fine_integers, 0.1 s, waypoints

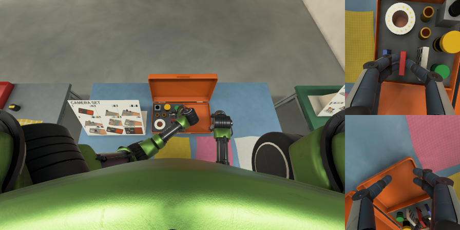R 349 -272 113, 0 0 -100, -92 40 0, 45, tips 0 -32 145, 12 30 147, -12 30 147. L 391 -19 84, -6 34 -94, 100 1 -6, 7, tips 0 12 145, 12 -12 146, -12 -11 147. Base. Head 0 69. Camera 88 -1 953, 36 0 -93, 0 -100 0
34907,-27230,11269,17149,-26277,-37,4484,0,-3161,14546,1152,3027,14658,-1152,3039,14671,39078,-1923,8377,-20037,-20119,-2939,656,0,1230,14470,1151,-1169,14618,-1152,-1104,14662,0,0,0,4,11986

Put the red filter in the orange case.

34913,-27149,11292,17147,-26273,-26,4462,0,-3181,14546,1152,3082,14655,-1151,3100,14669,39147,-1889,8174,-20051,-20123,-2941,0,0,-151,13880,1151,31,14118,-1151,187,14147,-92,24,-4,1,11968
